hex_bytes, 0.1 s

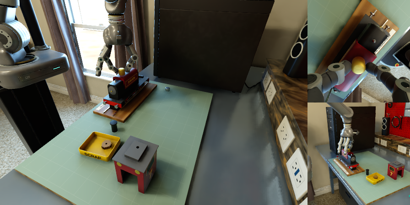R -136 265 665, 0 100 0, -99 0 -17, 25, tips 0 -26 176, 30 94 176, 0 23 178, -30 95 176. Base. Camera 456, 1 55 83, 100 -2 0

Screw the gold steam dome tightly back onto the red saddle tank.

8028017DD7FF80158FCC2800800800800800800800800800800800800800800800
